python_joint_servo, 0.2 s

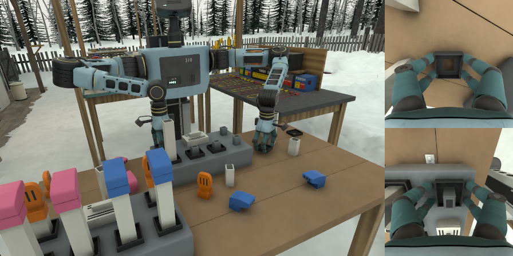R joints 104 57 -114 131 -92 76 72, 355 -179 95, -1 0 -100, -100 -1 1, 61, tips 19 -39 131, 19 39 131, -19 39 131, -19 -38 131. L joints 96 56 -118 109 -95 67 -14, 439 245 25, 1 1 -100, 39 -92 0, 46, tips 19 30 130, 19 -32 131, -19 -31 131, -19 31 131. Torso joints 651. Base. Camera 1124 -362 505, -85 34 -40, 39 92 -4
right.servo_j([1.819, 0.998, -1.985, 2.287, -1.599, 1.330, 1.255])
right.gripper.move(0.061)
right.move_thumb(0.019, -0.039, 0.131)
right.move_index(0.019, 0.039, 0.131)
right.move_middle(-0.019, 0.039, 0.131)
right.move_ring(-0.019, -0.038, 0.131)
left.servo_j([1.684, 0.979, -2.062, 1.903, -1.655, 1.175, -0.245])
left.gripper.move(0.046)
left.move_thumb(0.019, 0.030, 0.130)
left.move_index(0.019, -0.032, 0.131)
left.move_middle(-0.019, -0.031, 0.131)
left.move_ring(-0.019, 0.031, 0.131)
torso.move(0.651)
base.move(0.000, 0.000, 0.000)

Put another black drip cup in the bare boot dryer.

right.servo_j([1.864, 1.034, -1.950, 2.302, -1.538, 1.380, 1.218])
right.gripper.move(0.062)
right.move_middle(-0.019, 0.040, 0.131)
right.move_ring(-0.019, -0.039, 0.131)
left.servo_j([1.755, 0.986, -2.012, 1.996, -1.606, 1.271, -0.030])
left.gripper.move(0.031)
left.move_thumb(0.019, 0.009, 0.125)
left.move_index(0.019, 0.001, 0.119)
left.move_middle(-0.019, 0.001, 0.120)
left.move_ring(-0.019, -0.001, 0.120)
